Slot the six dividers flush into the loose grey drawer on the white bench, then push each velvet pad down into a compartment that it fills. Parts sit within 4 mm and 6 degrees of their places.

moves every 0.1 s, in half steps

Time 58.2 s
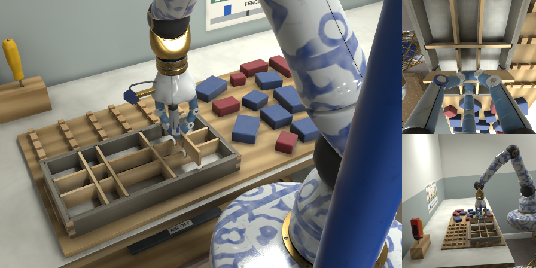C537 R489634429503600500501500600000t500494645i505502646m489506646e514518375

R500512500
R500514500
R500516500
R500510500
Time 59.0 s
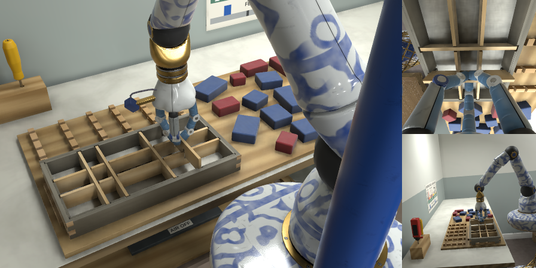C537 R489639429503600500501500600000t500494645i505502646m489506646e511519376

R502512500
R502514500
R500516500
R500516500t500519488i476487479m527484480
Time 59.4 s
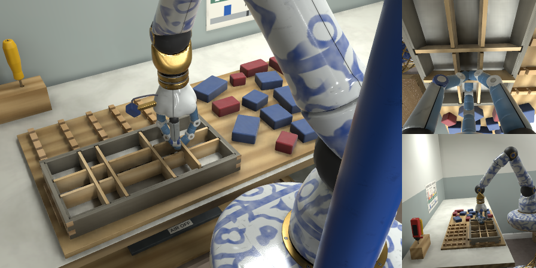C537 R489641429502600501502499600000t500494645i505502646m489506646e510520377

R500512500t500507497i491495495m510494495
R500508500t500499500i501500500m500501500
R500504500t500499500i501501500m499501500
Rt500498499i501501499m499501499
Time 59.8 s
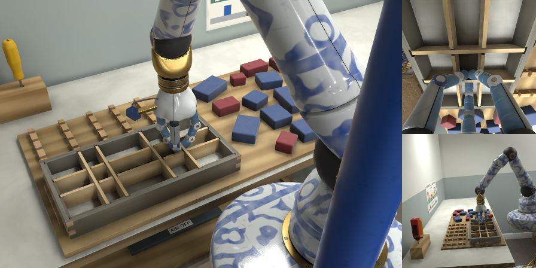C537 R489643429502600501501499600004t500491646i507502646m487508647e509521378

R500498500i502501499m499500499
R500496500t500497499i503503499m498501499
Rt500498500i504503500m498501499
Rm498501500
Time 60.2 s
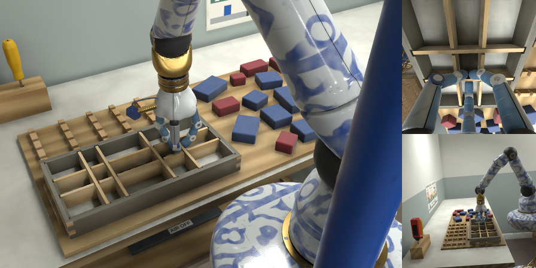C537 R489643428502600501501499600010t500488645i509504645m485509646e510521378

Ri503502501m500500501
Rm502499500
R500498502i503502502
R500488502
R500478500
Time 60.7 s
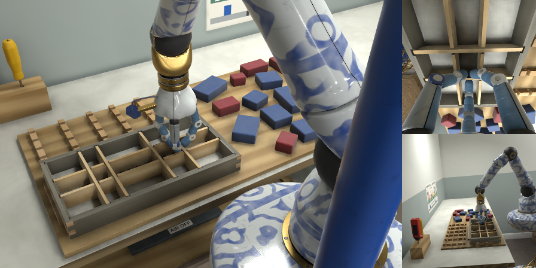C537 R489642429502600501502499600011t500488645i511505646m486508646e510520377

R500468498t500499500i502502500
R500462500498500500500t500498501i502502500m500500501
R500468500t500497501
R500478500498500502500
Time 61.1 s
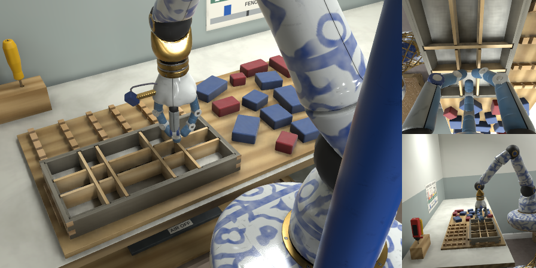C537 R489635429501600500501500600013t500487646i513507646m486508646e514518375

Rt500498501
hold
R500500500
hold
hold
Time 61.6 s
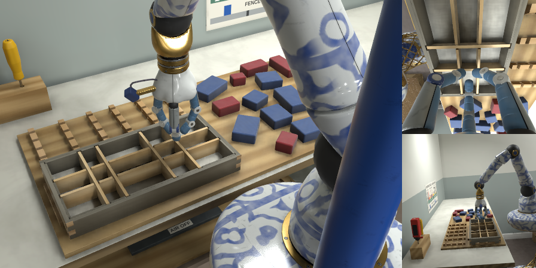C537 R489633428501600500501500600015t500484647i514507646m486508647e515517375

B500492499
B500480499
B500467500
B500459500
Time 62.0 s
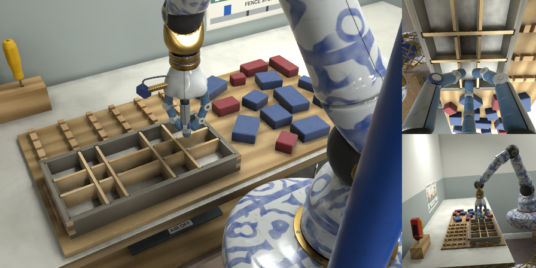C537 R494633432501600500502500600015t500484647i514507646m486508647e522517379

B499456499
B499457499
B500463500
B500474500
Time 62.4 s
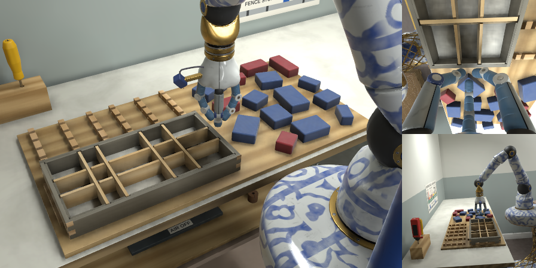C537 R512633442501600499502501600015t500484647i514507646m486508647e538517388

R498500500 B500488500
hold
hold
hold
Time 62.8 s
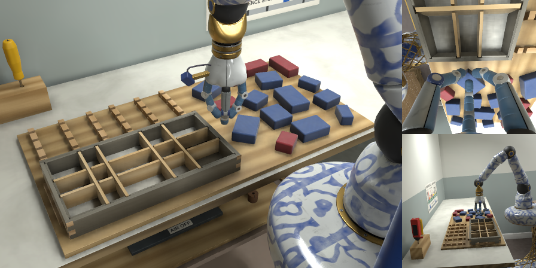C537 R515633443501600500502500600015t500484647i514507646m486508647e541517389

hold
hold
R499496514500496500500t500498500i502501500m498501500
R499492535500490500500t500492500i506504500m493504500
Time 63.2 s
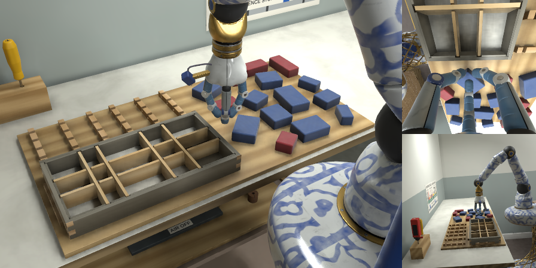C537 R515633445501600500501500600016t500484647i514508646m486508647e541517390

R499494557500484500500t500487500i511507500m489506500
R497496577500482500500t500484500i514509500m485508500
R495498597500480500500t500483500i516510500m484509500
R494500611500480500500t500483500i516509500m484509500
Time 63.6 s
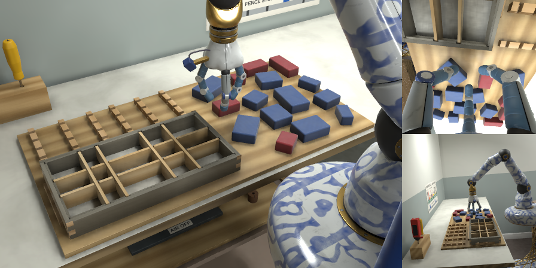C537 R513632461501600499487501599049t500467647i527516646m472516647e537523400

R494500619500480502500
R496502622502478502500
R494506619502478500500
R494510611502480500500
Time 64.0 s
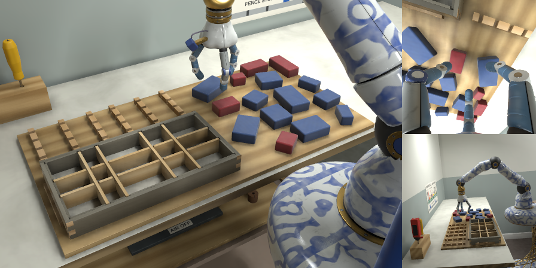C537 R511632487502600498471502596073t500455647i538522646m462522647e534536418

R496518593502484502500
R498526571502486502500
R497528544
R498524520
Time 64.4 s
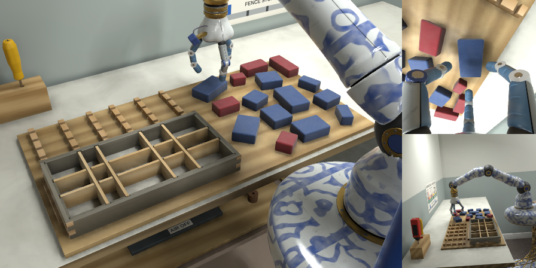C537 R511637503502600498462502592073t500455647i538522646m461522647e534550431

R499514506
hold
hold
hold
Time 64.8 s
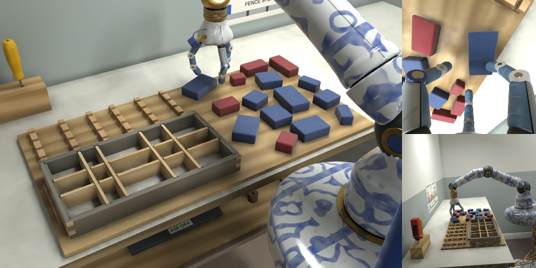C537 R510639504501600499462501593073t500455647i538522646m461522647e534551432

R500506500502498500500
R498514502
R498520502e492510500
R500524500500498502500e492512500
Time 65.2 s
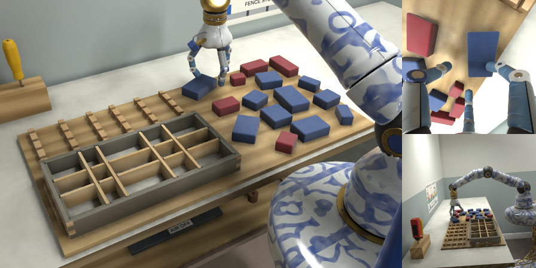C537 R510641504501600500461500592073t500455647i538522646m461522647e533552432

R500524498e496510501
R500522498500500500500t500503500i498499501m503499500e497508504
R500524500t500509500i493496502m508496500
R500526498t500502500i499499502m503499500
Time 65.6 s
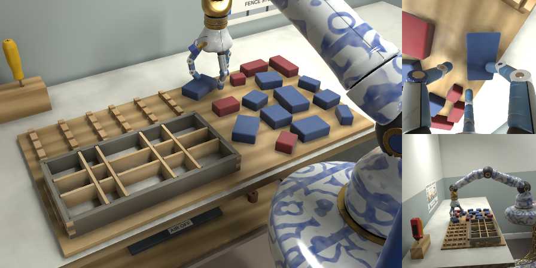C537 R509644504498600501460499592068t500458647i537521644m464521647e533552433

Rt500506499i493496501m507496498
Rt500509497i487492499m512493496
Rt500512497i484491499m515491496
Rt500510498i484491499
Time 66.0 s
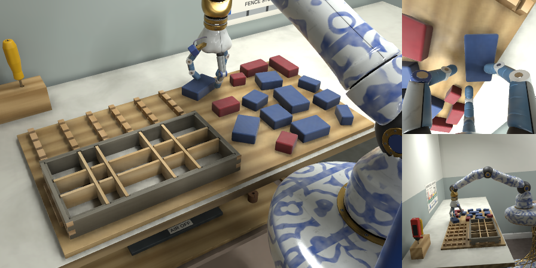C537 R509644504497600501461498592049t500468645i533519643m475514644e533552432

Rt500507499i485491499m507496498
Rt500495502i503502505m491505503
R506514499t500491503i511506507m488507504
R506502499t500485502i521512508m484509503
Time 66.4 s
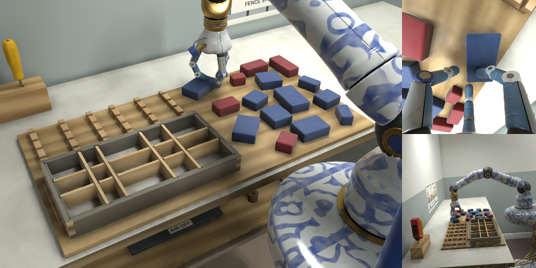C537 R510645504498600500461499592041t500468646i521512641m474515645e533553433

R502490500t500487501i526515508m487507501
R496482501i528517505
R492478500499498496500i522513502
R483478505i505503499
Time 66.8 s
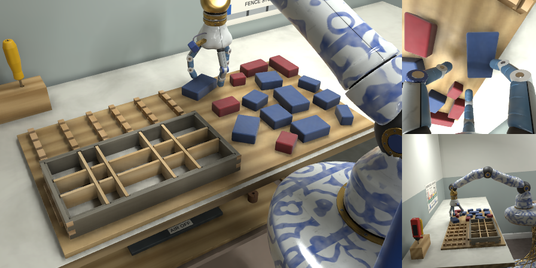C537 R509641504500600500460500592080t500456647i548528648m462522646e533552432

R476486507i493496499
R476494507i489494499
R478500506500498500500
R487500504i495497499
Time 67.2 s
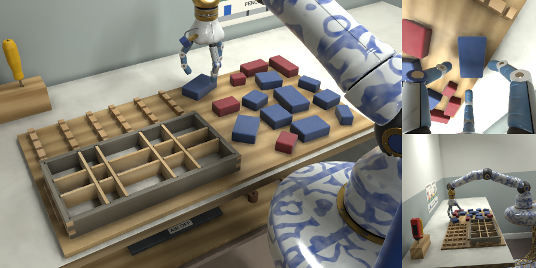C537 R504639506501600500459501591075t500456647i541524647m462522646e532556433

hold
hold
R500506502
R499514504500502500500
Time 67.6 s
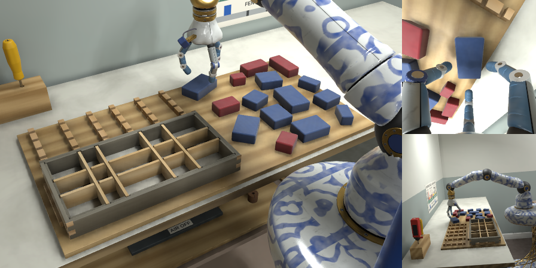C537 R504640506501600500459501591073t500456647i539522646m461522646e532556434

R500522502
R500524500
R500522500
R502520500t500503500i498499500m502499500
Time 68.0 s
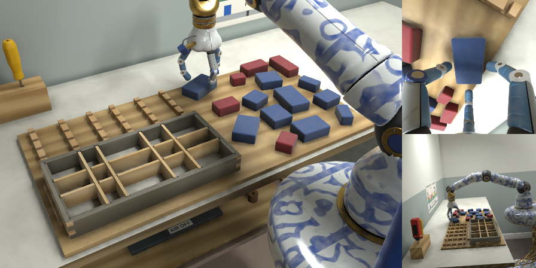C537 R503645506501600499460501592073t500456647i539522646m462522646e531559435

R502514500t500508500i493496500m507496500
R500508500t500502500i498499500m502499500
R500504500t500505499i493496499m508496499
Rt500508498i489493498m511494498
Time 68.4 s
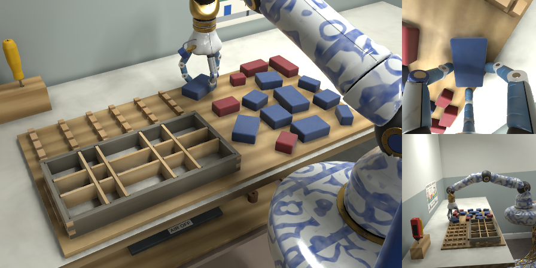C537 R504647507501600500460501592062t500460646i534520646m467519646e531560435

Rt500512497i486492496m514492496
R500500500i488492497
Rt500513497i487489496m508495497
Rm508496498
R500496500i488488496
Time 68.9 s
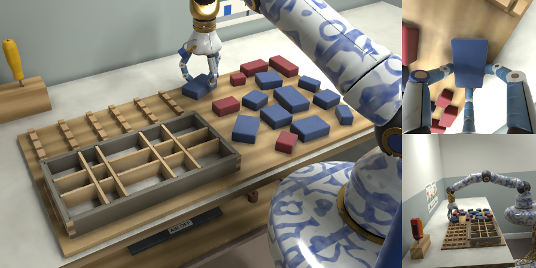C537 R504647506501600499460501592055t500462646i532521646m474515645e531560435

R500484500
R500468500
R498448498
R493434486i488487496m507495498
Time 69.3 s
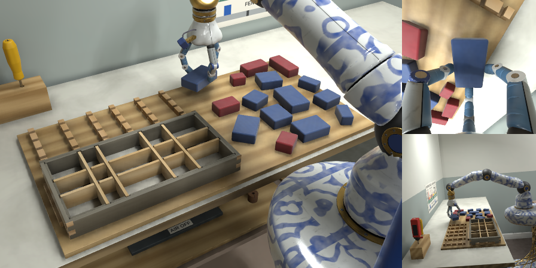C537 R503640506501600500460501592055t500462646i532521646m474515645e532557434

R476438456500504500500
R460452425500508500500
R450472406500512500500
R447488400498516500500
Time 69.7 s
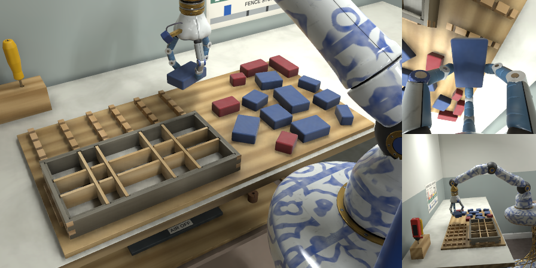C537 R496630492500600501465500594055t500462646i532520646m474515645e529544422

R445498397498518500500i488486496e472464427
R446500395498518500500e474470425
R446498395498516500500
R445498397498516500500
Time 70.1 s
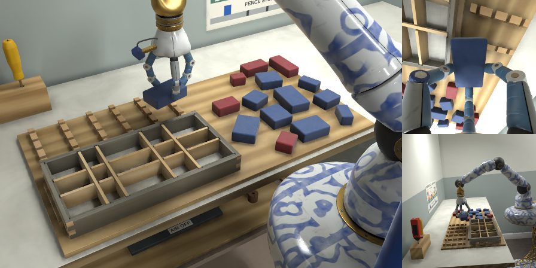C537 R484630468500600500478500597055t500462646i533520646m474515645e524536405

R445498397500518500500
R445500397500518500500
R447500400498518500500
R450502406498518500500
